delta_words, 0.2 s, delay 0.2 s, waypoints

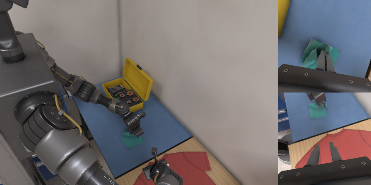R 90 916 518, -9 79 61, 92 -17 36, 30. L 20 1012 798, 17 93 33, 57 18 -80, 2. Base. Camera 1072, 2 65 76, 100 -3 0

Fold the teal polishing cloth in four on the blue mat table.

R right 0 tipaway 0 L right 7 down 9 near 7 cw 2 tipleft 2 close 2 B500500500
